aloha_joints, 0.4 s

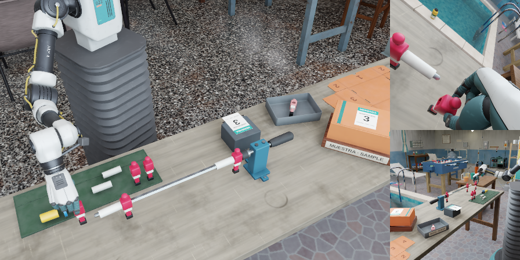R joints 29 37 74 28 -73 10, 536 -530 138, -6 3 -100, 94 -33 -7, 13, tips 15 27 124, 15 64 125, 7 45 63, -10 42 56, -22 42 51. Torso joints 387. Base. Camera 1281 -770 1060, -52 53 -67, 73 68 -2
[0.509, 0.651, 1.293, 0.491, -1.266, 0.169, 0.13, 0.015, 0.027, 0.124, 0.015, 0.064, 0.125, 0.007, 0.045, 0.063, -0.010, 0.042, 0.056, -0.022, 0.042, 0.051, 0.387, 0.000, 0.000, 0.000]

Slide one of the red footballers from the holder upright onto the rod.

[0.717, 0.561, 0.997, 0.398, -1.180, 0.041, 0.00, 0.016, 0.040, 0.120, 0.017, 0.051, 0.121, 0.006, 0.044, 0.063, -0.011, 0.043, 0.056, -0.022, 0.042, 0.051, 0.387, 0.000, 0.000, 0.000]
